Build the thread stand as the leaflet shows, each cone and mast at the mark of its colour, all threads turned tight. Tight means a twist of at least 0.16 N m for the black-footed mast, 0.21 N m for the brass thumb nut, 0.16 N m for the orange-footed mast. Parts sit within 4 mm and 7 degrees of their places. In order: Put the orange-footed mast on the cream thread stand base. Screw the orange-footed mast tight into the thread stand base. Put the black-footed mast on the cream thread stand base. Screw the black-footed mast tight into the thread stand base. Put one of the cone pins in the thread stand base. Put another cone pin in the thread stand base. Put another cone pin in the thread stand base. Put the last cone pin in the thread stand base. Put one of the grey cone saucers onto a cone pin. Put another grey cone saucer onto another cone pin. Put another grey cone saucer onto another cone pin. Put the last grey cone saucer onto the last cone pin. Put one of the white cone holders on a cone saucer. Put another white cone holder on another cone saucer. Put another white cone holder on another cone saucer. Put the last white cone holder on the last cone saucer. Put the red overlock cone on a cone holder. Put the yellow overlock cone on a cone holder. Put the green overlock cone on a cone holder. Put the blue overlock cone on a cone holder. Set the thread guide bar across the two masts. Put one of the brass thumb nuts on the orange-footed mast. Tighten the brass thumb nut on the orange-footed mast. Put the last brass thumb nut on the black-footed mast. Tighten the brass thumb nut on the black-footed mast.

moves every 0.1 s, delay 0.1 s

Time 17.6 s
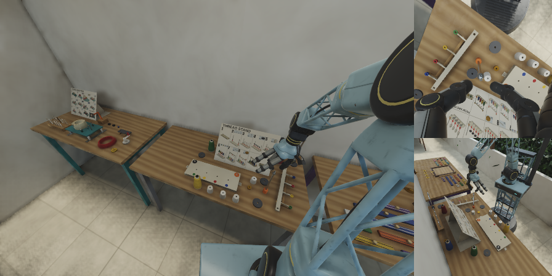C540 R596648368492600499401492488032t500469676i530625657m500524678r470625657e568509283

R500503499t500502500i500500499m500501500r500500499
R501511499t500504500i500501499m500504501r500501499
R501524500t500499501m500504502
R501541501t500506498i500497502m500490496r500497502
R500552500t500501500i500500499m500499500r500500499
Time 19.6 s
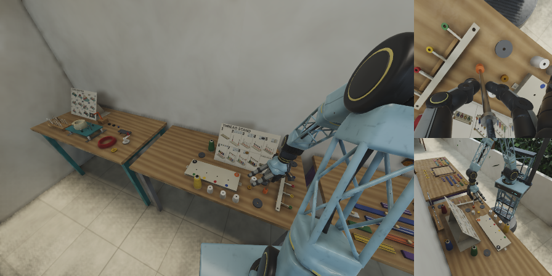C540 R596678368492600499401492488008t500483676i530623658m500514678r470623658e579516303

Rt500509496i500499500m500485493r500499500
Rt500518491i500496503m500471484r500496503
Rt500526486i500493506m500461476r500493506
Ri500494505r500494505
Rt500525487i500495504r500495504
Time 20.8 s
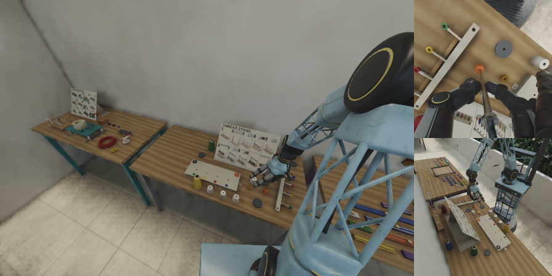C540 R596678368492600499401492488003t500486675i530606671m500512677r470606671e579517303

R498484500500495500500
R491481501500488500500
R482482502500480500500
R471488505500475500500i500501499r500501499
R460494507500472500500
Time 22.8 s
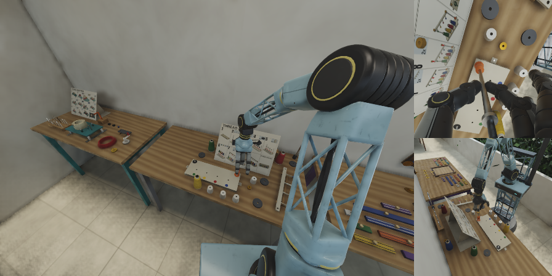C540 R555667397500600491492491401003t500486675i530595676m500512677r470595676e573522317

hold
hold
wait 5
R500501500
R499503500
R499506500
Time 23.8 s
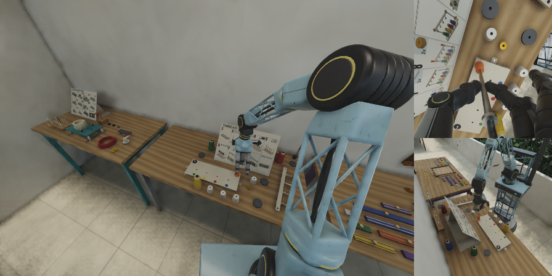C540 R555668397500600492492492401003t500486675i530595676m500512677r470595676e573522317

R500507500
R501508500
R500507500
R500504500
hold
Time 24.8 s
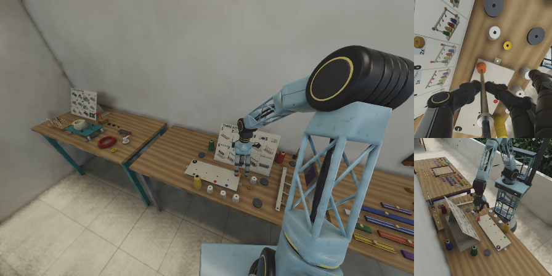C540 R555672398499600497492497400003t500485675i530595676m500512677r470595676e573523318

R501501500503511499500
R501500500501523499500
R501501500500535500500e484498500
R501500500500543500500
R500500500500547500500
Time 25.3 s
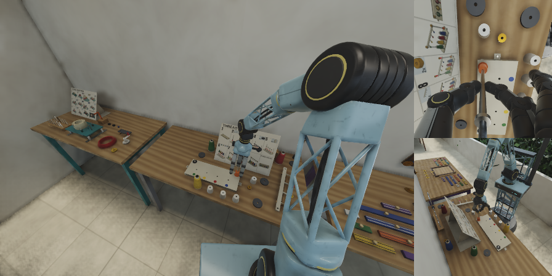C540 R555672398500600500454500411003t500485675i530595676m500512677r470595676e568521316

R501501500500548500500
R501500500500547500500
R500500500500547500500
R500500499500547500500
R500500499500547500500
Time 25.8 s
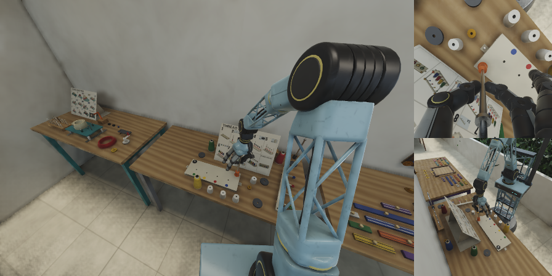C540 R555672398499600500402499481003t500485675i530595676m500512677r470595676e560520316

R500500499500547499500
R500500499500547499500
R500500499500547500500e481500501
R500500499500547500500
R499500499499547500500
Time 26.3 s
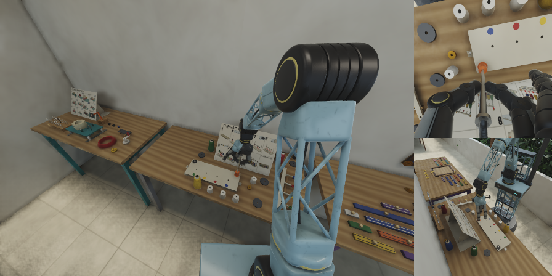C540 R555672398500600501429499571003t500485675i530595676m500511677r470595676e550520316

R499500499499547500500
R499500499500547500500
R499500499500547500500
R499500500499547500500
R498500500499547500500
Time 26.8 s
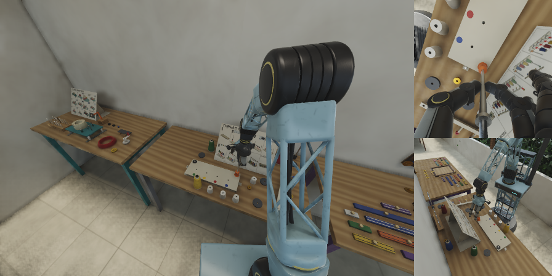C540 R555672398500600501502499600003t500485675i530595676m500512677r470595676e544521316

R498500500500546500500
R498500500500546500500e480504501
R498500500500547500500
R498500500500547500500
R499500501500547501500
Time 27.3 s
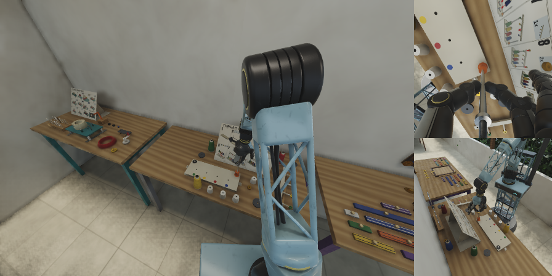C540 R555672398500600501579499561003t500485675i530595676m500512677r470595676e534522316

R498500501499548501500
R498500501499549500500
R499500501500549500500e475509502
R499500501500549500500
R499500501500549500500
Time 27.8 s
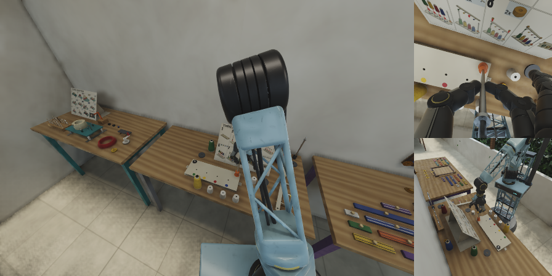C540 R555672398500600500597500475003t500485675i530595676m500512677r470595676e523525317

R499501501500549500500
R499501501500549501500
R499500501500549501500
R500500501500549500500
R500501501499549500500e470518505
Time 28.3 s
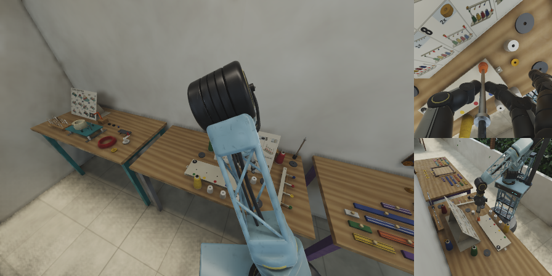C540 R555672398500600500537500407003t500485675i530595676m500512677r470595676e510530318

R500501501500548500500
R500500501500540500500
R500501500500529500500t500520490m500471485
R500501500500516500500t500507497m500490496
Rt500499500m500499500
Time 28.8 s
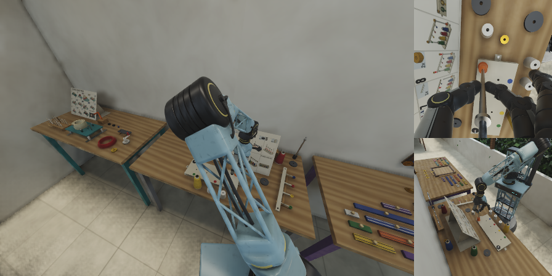C540 R555671398500600500467500406003t500485675i530595676m500512677r470595676e497538320

R500501500m500501500
hold
Rt500499500
Rt500497500m500502500
Rt500494500i500510495m500506500r500510495
Rt500493500i500519489m500507500r500519489
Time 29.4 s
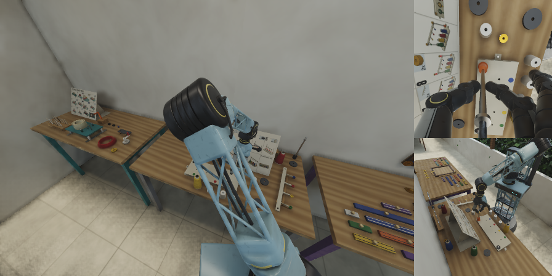C540 R555672398500600500465500406010t500482676i530595676m500515678r470595676e496539320

Rt500496500i500520488m500505500r500520488
R500500500500497500500i500518488m500502500r500518488
R500500500500480500500i500511492r500511492
R501500500500462500500i500508494r500508494
R501499500500454500500
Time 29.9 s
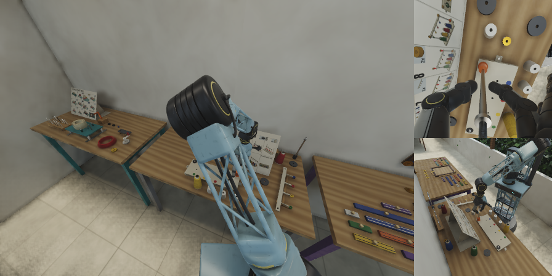C540 R555672398500600500485500401020t500477676i530621660m500521678r470621660e499538320

R500499500500453500500
R499499500500452500500i500501499r500501499
R501499500501451500500i500501499r500501499e524487497
R501499500501451500500
R499500499500452500500
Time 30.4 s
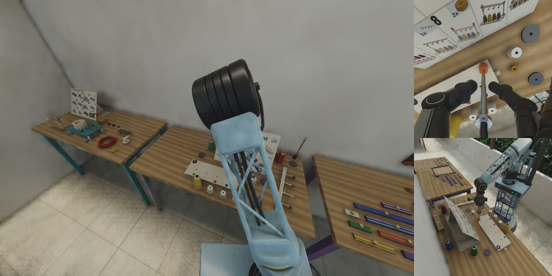C540 R555672398500600500569500428020t500477676i530624657m500521678r470624657e512530318

R500500500500452500500
R501499500500453500500
R500499500500453500500
R500500500500453500500
R500500500500453501500
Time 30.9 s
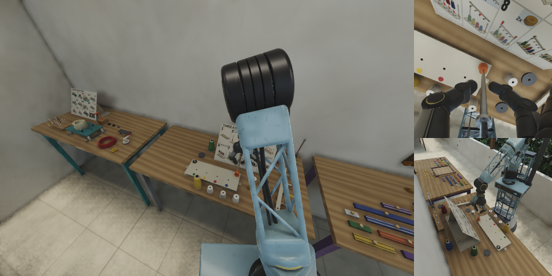C540 R555672398501600500599499510020t500477676i530625657m500521678r470625657e525525317

R500499499500453501500
R500499500501453500500
R500500500501452500500
R501500499500452500500
R501499500500453500500
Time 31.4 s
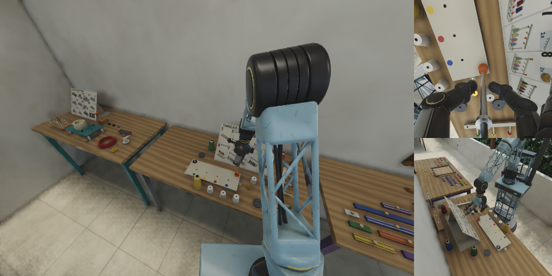C540 R555672398500600500553500585020t500477676i530625657m500521678r470625657e536522316

R500499500500453500500e513498500
R500500500500453500500
R500501500500453500500
R501500500500453500500
R501500500500453500500
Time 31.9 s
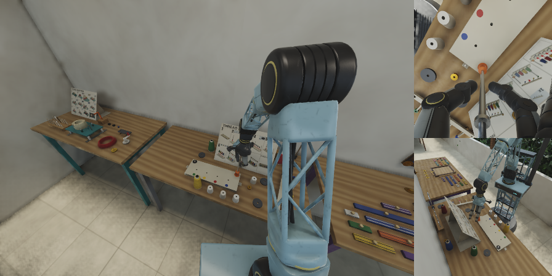C540 R555672398500600500467500594020t500477676i530625657m500521678r470625657e545521316

R500500500500453500500
R500499499500453500500
R500499499500452500500
R500500500500452500500
R501500501500453500500
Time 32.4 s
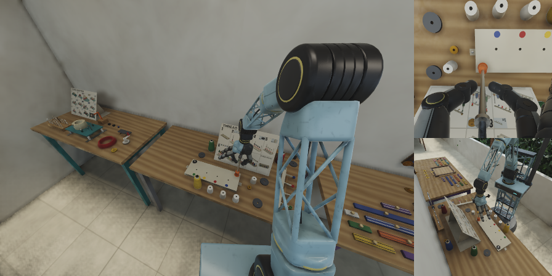C540 R555672398500600500405500532020t500477676i530625657m500521678r470625657e554520316

R501500500500453500500
R500500500500453500500
R500500500500453500500
R500500500500453500500e512501499
R500500499500453500500
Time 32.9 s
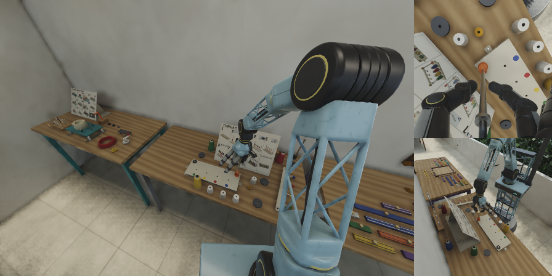C540 R555672398500600500421500439020t500477676i530625657m500521678r470625657e563520316

R499500500500452500500
R501500500500453500500
R501500500500454500500
R500500500500467500500
R499500500500486500500
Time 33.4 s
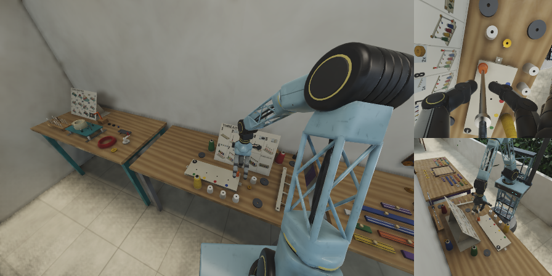C540 R555672398500600500487500401020t500477676i530625657m500521678r470625657e570521316

R499500500
hold
hold
hold
R500499500
R501498500t500501500m500499500
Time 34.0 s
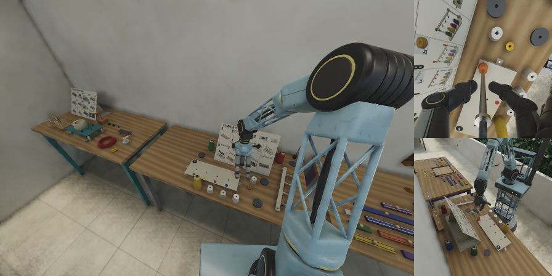C540 R555672398500600500493500400020t500477676i530625657m500521678r470625657e572522316

Rt500504500m500496500
hold
Rt500504500m500496500
Rt500504500m500496500
Rt500504500m500496500
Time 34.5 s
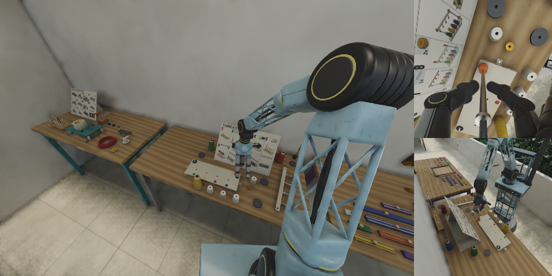C540 R555671398500600500492500400012t500481676i530625657m500517678r470625657e572521316

Rt500504500m500496500
Rt500504500m500501500
Rt500504498i500499501m500493497r500499501
Rt500513494i500495504m500477489r500495504
Rt500522489i500493506m500464480r500493506
Rt500524487i500493506m500462477r500493506
R500499500500502501500t500525487i500492506r500492506
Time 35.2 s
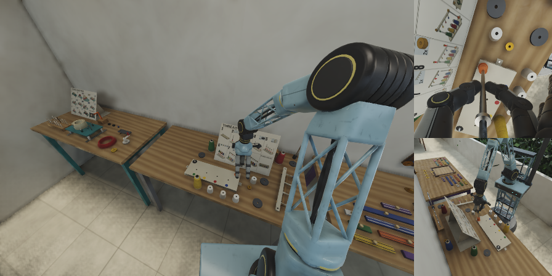C540 R555671398500600500492500400004t500485675i530620661m500512677r470620661e572521316

R499499500500511501500i500492506m500463478r500492506
R500499500500523500500i500492506r500492506
R499499500500535500500i500492505r500492505
R499499500500543500500i500492505r500492505
R500499500500546500500
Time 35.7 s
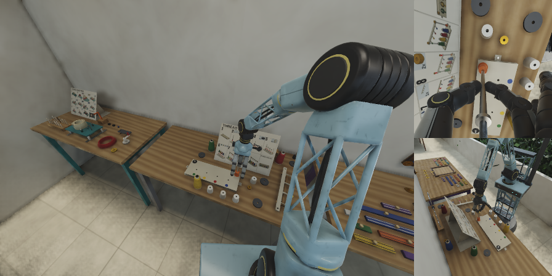C540 R555672398500600500461500408003t500486675i530609669m500512677r470609669e569521316

R500499500500547500500i500494503r500494503
R500499500500547500500e480497499
R499499500500547499500i500496502r500495502
R499499500500547499500i500495502r500495502
R500499500500547500500
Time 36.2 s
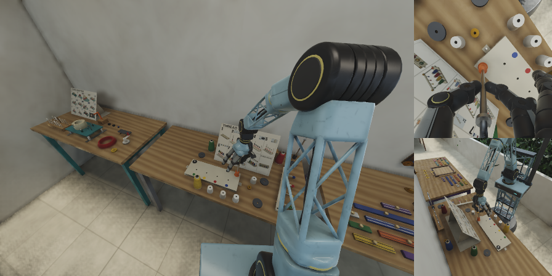C540 R555672398500600500402500481003t500486675i530600674m500512677r470599674e558520316

R500499500500547500500i500496502r500496502
R500499500500547500500
R500499500500547500500
R500499500500547500500
R500499500500547500500
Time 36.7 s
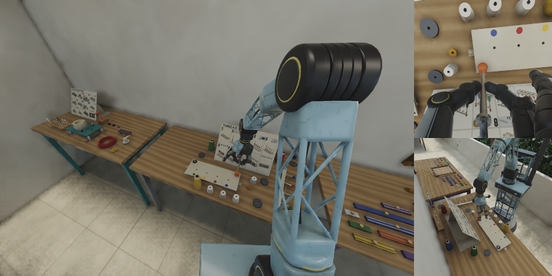C540 R555672398500600500418499557003t500486675i530596676m500512677r470595676e552520316

R500499500500547500500
R500499500499547500500
R500499500499547500500
R500499500500547500500e481502500
R500499500500547500500
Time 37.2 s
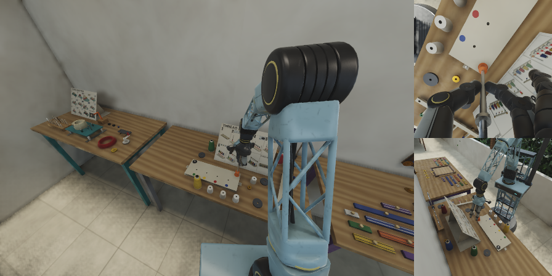C540 R555672398500600500493500600003t500486675i530595676m500512677r470594677e544520316

R500499500500547500500
R500499500499547500500
R500499500499547500500
R500499500500547500500
R500499499500547500500
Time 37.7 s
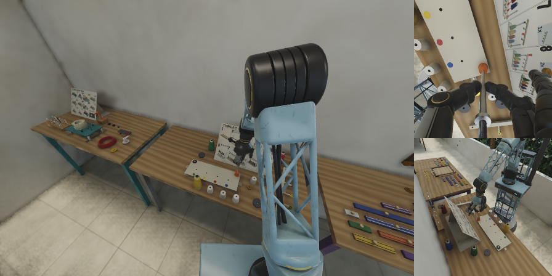C540 R555672398500600500573500568003t500486675i530595676m500512677r470594677e535522316

R500499499500547500500e478505501
R500499500499547500500
R499499500499547500500
R500499500500548500500
R500499499500549500500
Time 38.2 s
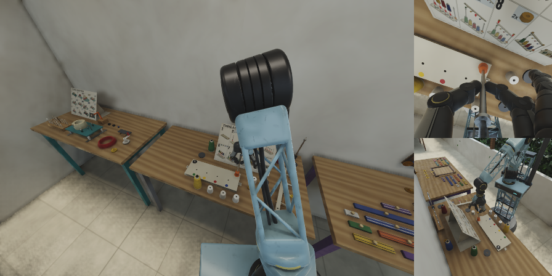C540 R555672398500600500597500476003t500486675i530595676m500512677r470594677e521526317

R499499499500549500500
R499499500500549500500
R499499500500549500500e472513502
R499499500500549500500
R499499500500549501500
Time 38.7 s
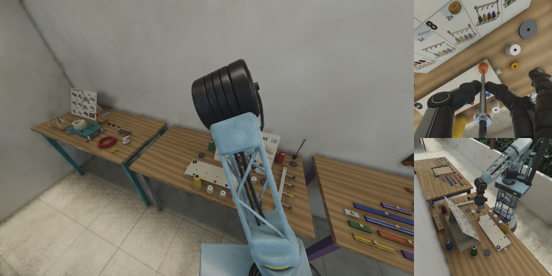C540 R555672398500600500547500412003t500486675i530595676m500512677r470594677e510530318

R499499500500548501500
R499499500499541500500
R499499500499531500500t500520490i500499500m500469484
R499499500500517500500t500508497i500499500m500488495
Rt500499500i500501500m500500501
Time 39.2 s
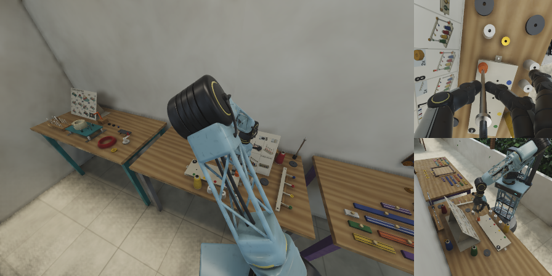C540 R555672398500600500470500405003t500486675i530595676m500512677r470594677e498538320

Ri500501500m500501500
hold
Rt500500499m500500499
Rt500498499m500502499
R500500500500500500500t500495500i500508496m500505500r500509496
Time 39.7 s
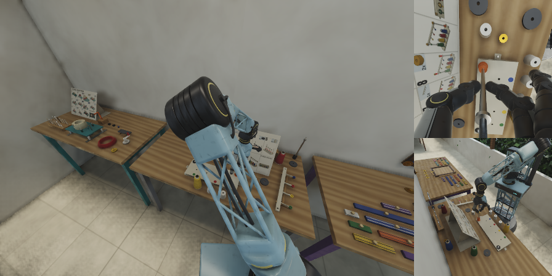C540 R555671398500600500465500406008t500483675i530596676m500515678r470594677e497538320

Rt500493500i500516491m500506500r500517491
Rt500495501i500517490m500504501r500523486
R501500499500498500500t500498501i500515490r500519487
R501500499500482500500i500513490r500512491
R501500500500463500500i500511491r500507494e518488498
